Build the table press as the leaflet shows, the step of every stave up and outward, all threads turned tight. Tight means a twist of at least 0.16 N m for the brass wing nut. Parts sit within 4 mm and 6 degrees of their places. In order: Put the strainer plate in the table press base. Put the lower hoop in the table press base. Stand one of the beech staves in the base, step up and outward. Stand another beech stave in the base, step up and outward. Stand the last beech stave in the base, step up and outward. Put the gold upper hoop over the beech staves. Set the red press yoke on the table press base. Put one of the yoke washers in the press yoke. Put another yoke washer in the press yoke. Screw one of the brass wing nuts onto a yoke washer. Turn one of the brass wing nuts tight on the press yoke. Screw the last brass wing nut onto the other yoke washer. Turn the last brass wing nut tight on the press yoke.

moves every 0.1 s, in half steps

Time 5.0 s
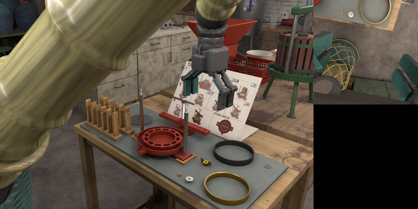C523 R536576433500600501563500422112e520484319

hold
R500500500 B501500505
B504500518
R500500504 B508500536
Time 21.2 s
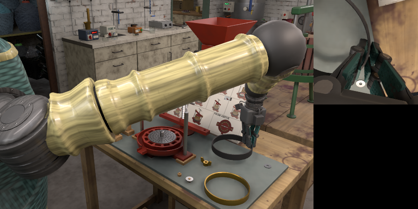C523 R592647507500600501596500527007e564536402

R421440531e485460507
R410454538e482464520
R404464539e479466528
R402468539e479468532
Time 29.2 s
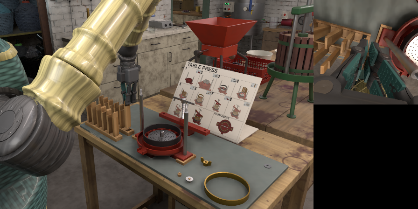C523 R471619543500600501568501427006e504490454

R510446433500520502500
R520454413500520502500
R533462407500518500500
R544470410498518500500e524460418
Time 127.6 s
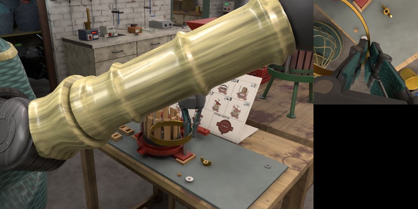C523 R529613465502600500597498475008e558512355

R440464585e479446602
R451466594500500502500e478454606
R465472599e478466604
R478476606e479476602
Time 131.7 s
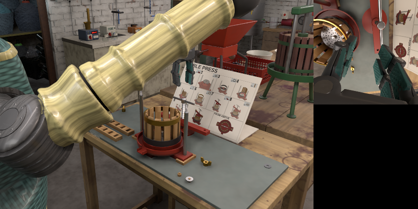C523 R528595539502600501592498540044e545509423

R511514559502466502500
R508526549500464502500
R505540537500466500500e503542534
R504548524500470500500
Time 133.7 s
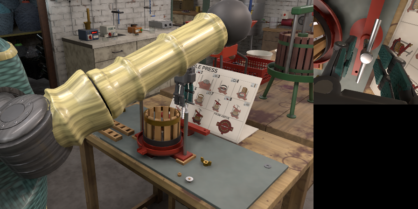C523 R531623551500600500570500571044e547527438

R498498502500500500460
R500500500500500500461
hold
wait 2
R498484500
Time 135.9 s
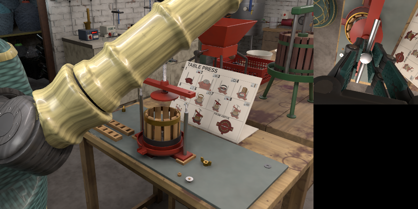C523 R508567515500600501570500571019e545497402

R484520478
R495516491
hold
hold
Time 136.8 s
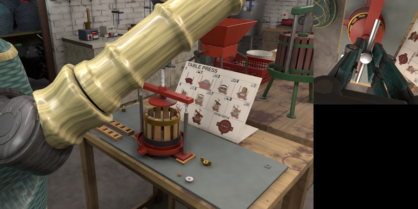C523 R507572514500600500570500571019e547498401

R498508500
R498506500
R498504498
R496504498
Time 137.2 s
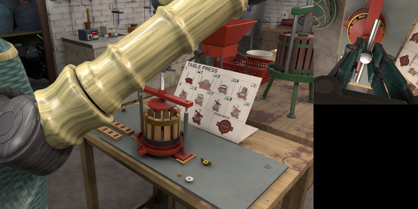C523 R507575514499600500570501571019e548500402

hold
R498494500
hold
hold
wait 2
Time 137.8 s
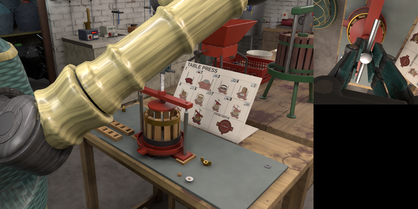C523 R507576514499600500570501571019e548500402

hold
R496490498
hold
hold
hold
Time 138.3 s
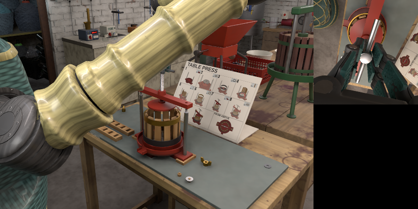C523 R506575514499600500570501571019e547500402

R498506500
R498520500
R498520500
R498512500
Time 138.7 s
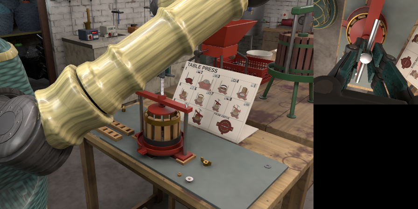C523 R506580514499600500570501571019e548501403

R498502498
R498496498
hold
hold
R498500500500500500521
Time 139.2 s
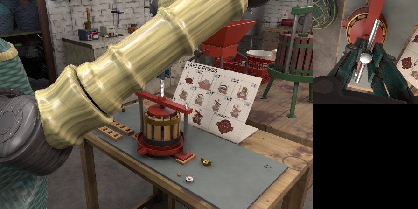C523 R506581514499600500570501571019e548501403

hold
hold
hold
hold
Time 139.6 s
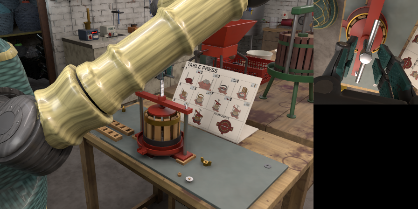C523 R506581514499600500570501571040e548501403

hold
R500486500498502500500
R502464500498508500500e494490495
R512452499498518498500e493484487
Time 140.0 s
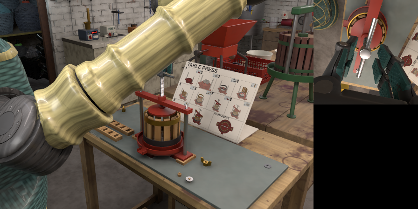C523 R507576514499600499573501568040e547500402

R530458497498528498500e493484483
R553478493498534498497e500490480
R574504487496536498497e508502477
R588524482496534498500e514514473
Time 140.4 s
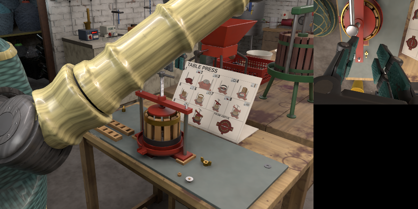C523 R520574511500600497588501547037e548498398

R594534478496532498500e521522472
R593540474498528498500e523524472
R589546474498526498500e523526472
R587550472498524498500e522530474
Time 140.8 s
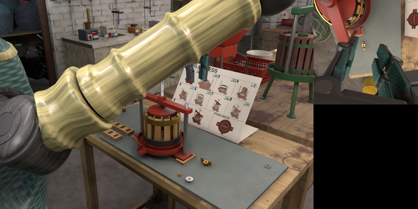C523 R540583506500600496596501528037e553504392

R589552470496522498500e520530474
R587550470496522498497e520528476
R585552470498522498500e520530476
R581554467498520498500e518530476
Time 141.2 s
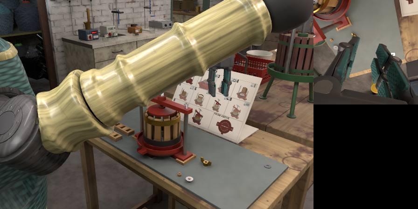C523 R560595499499600494599501511034e557510386

R581556465498520498500e518532478
R580556465498522498500e518532480
R578558463498522500500e516530481
R576560463496522500500e515532485
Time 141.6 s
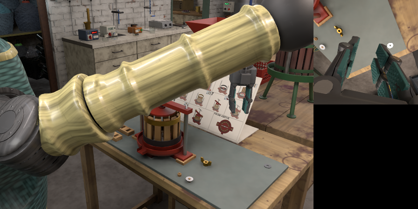C523 R578608491498600492600502494034e561518381

R574562463496522498500e515534487
R572564462498524498500e515534487
R568570462498526500500e515536491
R562574463498528500500e514538495
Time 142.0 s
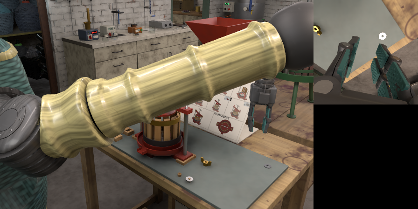C523 R592621484496599491598502478034e565526379

R553580465496530500500e512536501
R541578472496528500500e510532503
R526572480498526498500e509530509
R515558487498522498500e507524511
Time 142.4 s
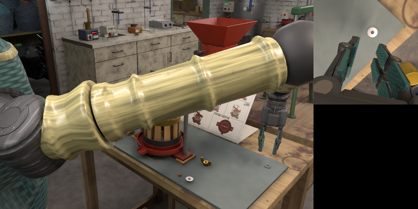C523 R602638478494599489591501458034e567533380

R505540494498514500500
R500520500500508500500
hold
R498500500
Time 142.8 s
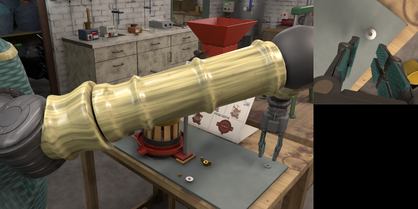C523 R603644477493599489587501451034e568536382

hold
hold
hold
hold
R498496502
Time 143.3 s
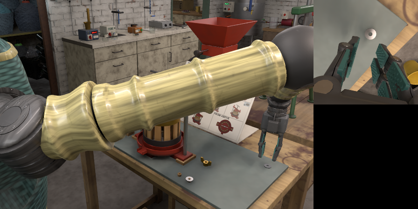C523 R603644477493599489587501451034e568536382

hold
R500498502
hold
hold
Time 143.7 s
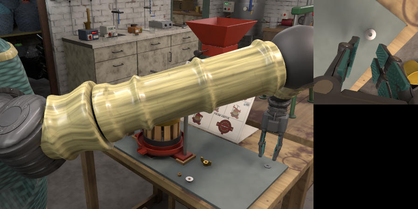C523 R603644477493599489587501451034e568536382

R498518498
R499540494
R499550494
R500548498e505522511
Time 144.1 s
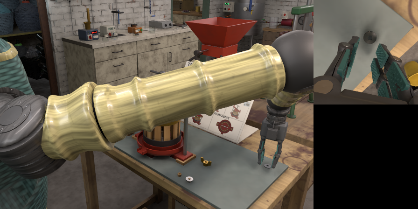C523 R603653476493599489587501451034e568538383

R498536500e505520511
R498524500e503514506
R498510500
R498506500500500500488
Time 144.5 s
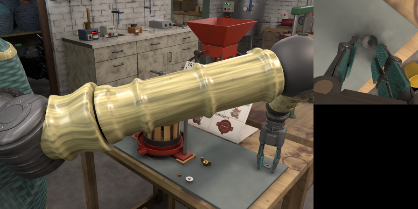C523 R603656477493599489587501451034e569541385

hold
hold
hold
hold
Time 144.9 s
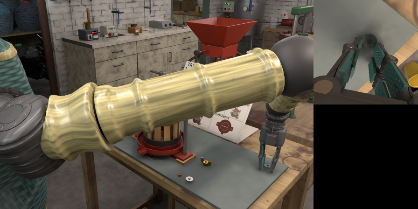C523 R603656476494599489587500451024e569541385

hold
R498496500
R496488500
R496478502500502500500
R490470501500504500500
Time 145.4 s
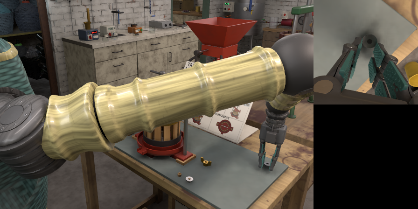C523 R603654477493599489587500450024e569539384

R471456505498506500500
R451444510498508500500e492468481
R430432514500508500500e490462477
R420428515500508502500e488458481
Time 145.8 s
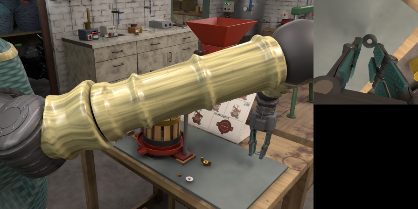C523 R591641479493599490584500446024e567533381

R416426516500508502500e487458487
R418430517e485456491
R418428517500506500500e484456495
R416428516500506500500e484460497
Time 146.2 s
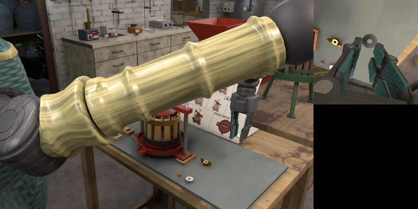C523 R573626482493599490581500441024e564523378

R414430516498506502500e482460500
R414432516498506502500e482460502
R416430518500504502500
R416432518500504502500
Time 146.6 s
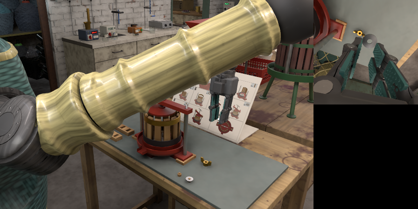C523 R555611485492599490579500439024e560514378

R414434518500506502500e477458510
R412434518500508502500e477460510
R416438516500508502500e477462512
R420446515500508500500e476462516
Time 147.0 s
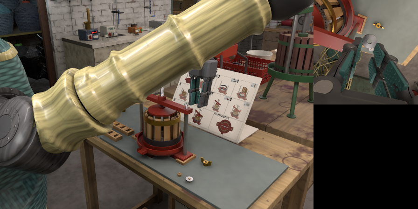C523 R536597489491599491575500434024e554504380

R432464514500508500500e480470516
R447480511500508502500e487480515
R469500507500506502500e495494512
R488514503500504502500
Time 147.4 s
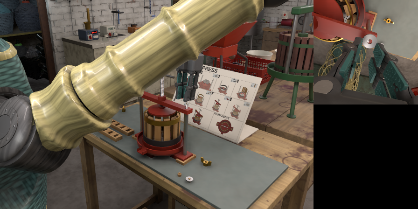C523 R527594491491599491572500431024e551499383

hold
hold
hold
R498500500
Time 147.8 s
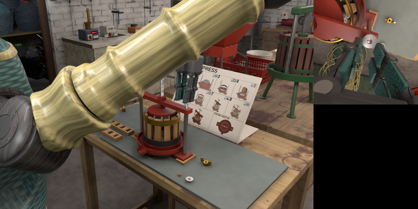C523 R526595491490599491572501430024e551500384

hold
hold
R500500500
R500502500
hold
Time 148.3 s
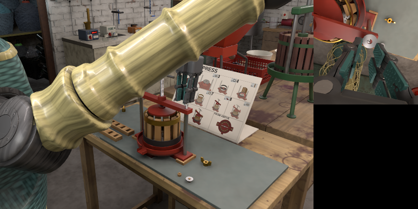C523 R527596491490599491572501430024e551500384

hold
hold
R494500495
R489502491
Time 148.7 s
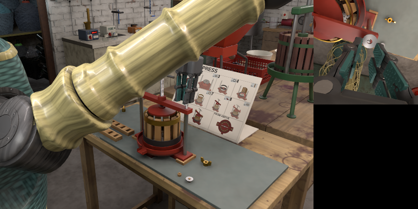C523 R526596490490599491572501430024e551500383

R489508491
R493512493
R496512498
R498512500
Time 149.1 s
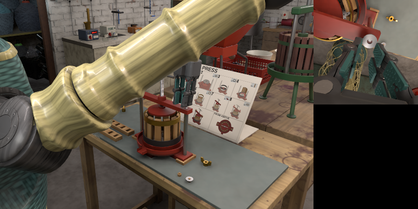C523 R525599489490599491572501430024e551500383

R500512500
R500514500
R498514500
R498514500
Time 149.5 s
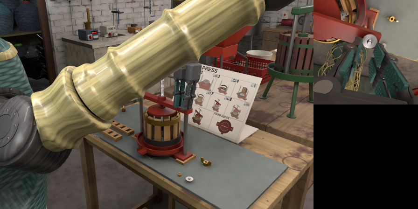C523 R525601489490599491572501430024e552501384

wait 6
R498498500
hold
hold
R498500500500500498508
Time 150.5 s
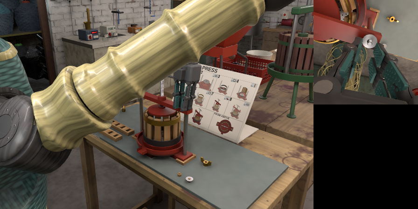C523 R525602489490599491572501430024e552501384

hold
hold
hold
R500496500
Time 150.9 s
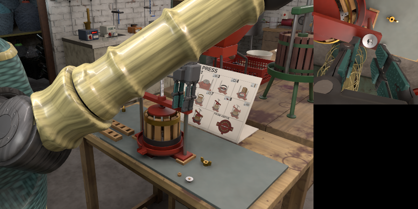C523 R525602489491599491572500430032e552500384

R500482500e503502490
R498468500
R493478491502500498500
R488502477504500496500
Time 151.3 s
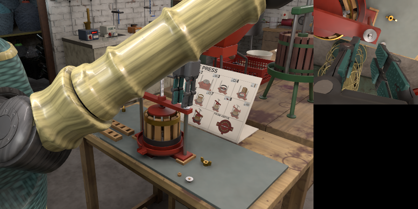C523 R524598487492599492572500430032e551500382

R486532457504500496500
R487554441504500496503e514520455
R494570435504500496500e520530452
R500578434504500496500e520534452
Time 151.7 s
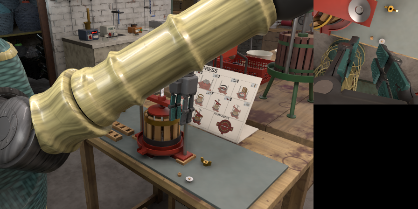C523 R522611475495600496572501430035e554503373

R510580437504500496500e520538454
R515580441502500496500e520538460
R523584446502500496500e521544464
R526584452504500496500e519544468
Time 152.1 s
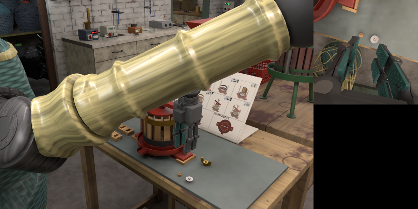C523 R527630462497600499572501430035e559512363

R525574466504500496500e516536481
R518564478502500496500e512528497
R509546491e509518507
R502530496500500498500
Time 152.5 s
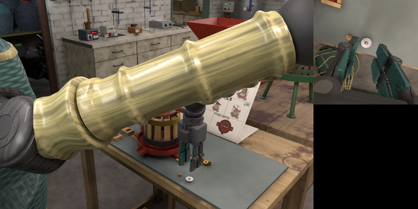C523 R530641458499600500572501430035e562519361

R500514498502500498500
hold
hold
hold
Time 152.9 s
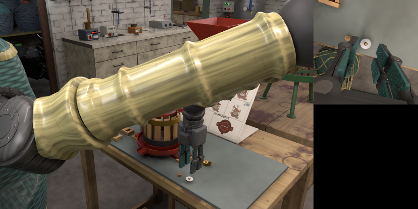C523 R530643458500600501572501430035e562519362

R500520504
R500540504
R500550502e507518533
R500546500500500498500e507520529
